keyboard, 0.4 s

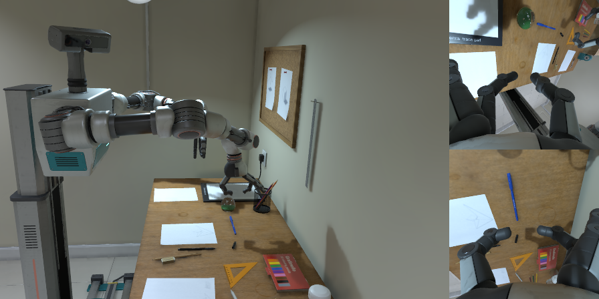R 77 542 1300, 14 99 6, 99 -14 8, 40, tips 0 -30 129, 23 102 129, 0 28 130, -23 102 129. L -88 456 1594, 12 82 -56, 18 -57 -80, 21, tips 0 20 145, 23 -102 129, 0 -19 147, -23 -102 129. Base. Camera 697, 1 26 96, 100 -4 0

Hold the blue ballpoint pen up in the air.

R> a5 f74 w4 k2 q2 j2
